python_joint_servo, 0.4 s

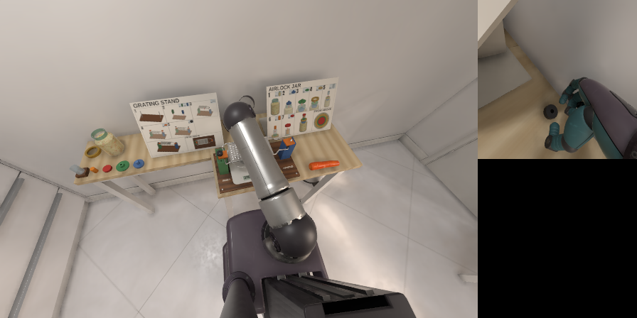R joints -19 72 -33 58 77 36 -69, 765 102 38, 0 -1 -100, 89 45 0, 22, tips 16 21 106, 17 73 107, 6 44 74, -10 40 66, -22 39 60. Torso joints 696. Base. Camera 13 147 777, 53 -5 -85, -10 -99 0
arm.servo_j([-0.329, 1.262, -0.569, 1.007, 1.350, 0.626, -1.196])
arm.gripper.move(0.022)
arm.move_thumb(0.016, 0.021, 0.106)
arm.move_index(0.017, 0.073, 0.107)
arm.move_middle(0.006, 0.044, 0.074)
arm.move_ring(-0.010, 0.040, 0.066)
arm.move_little(-0.022, 0.039, 0.060)
torso.move(0.696)
base.move(0.000, 0.000, 0.000)

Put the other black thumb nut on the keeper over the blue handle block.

arm.servo_j([-0.287, 1.347, -0.566, 0.875, 1.350, 0.683, -1.222])
arm.move_thumb(0.016, 0.022, 0.106)
arm.move_index(0.017, 0.072, 0.107)
arm.move_middle(0.006, 0.044, 0.073)
arm.move_little(-0.021, 0.039, 0.060)
